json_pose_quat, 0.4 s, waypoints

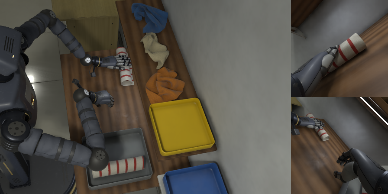R 446 19 1013, 9 3 -100, 94 34 9, 26, tips 15 26 124, 21 67 125, 4 67 125, -12 68 122, -27 70 109. L 596 330 857, 54 -2 -84, -84 5 -54, 27, tips 55 -106 71, 27 -141 99, 4 -154 102, -17 -145 97, -40 -123 85. Base. Camera 297 -816 2424, 23 50 -84, 97 -23 12
{"right": {"position": [0.446, 0.019, 1.013], "rotation": [0.026, 0.573, 0.819, 0.038], "gripper": 0.026, "thumb": [0.015, 0.026, 0.124], "index": [0.021, 0.067, 0.125], "middle": [0.004, 0.067, 0.125], "ring": [-0.012, 0.068, 0.122], "little": [-0.027, 0.070, 0.109]}, "left": {"position": [0.596, 0.330, 0.857], "rotation": [0.197, -0.660, 0.697, -0.201], "gripper": 0.027, "thumb": [0.055, -0.106, 0.071], "index": [0.027, -0.141, 0.099], "middle": [0.004, -0.154, 0.102], "ring": [-0.017, -0.145, 0.097], "little": [-0.040, -0.123, 0.085]}, "base": [0.000, 0.000, 0.000]}

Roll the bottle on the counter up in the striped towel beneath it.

{"right": {"position": [0.448, 0.020, 1.013], "rotation": [0.026, 0.573, 0.819, 0.037], "index": [0.021, 0.067, 0.126], "ring": [-0.012, 0.067, 0.122], "little": [-0.027, 0.069, 0.109]}, "left": {"position": [0.622, 0.330, 0.851], "rotation": [0.190, -0.663, 0.699, -0.192], "gripper": 0.032, "thumb": [0.056, -0.102, 0.077], "index": [0.027, -0.143, 0.097], "middle": [0.004, -0.154, 0.101], "ring": [-0.018, -0.144, 0.098], "little": [-0.040, -0.120, 0.088]}}
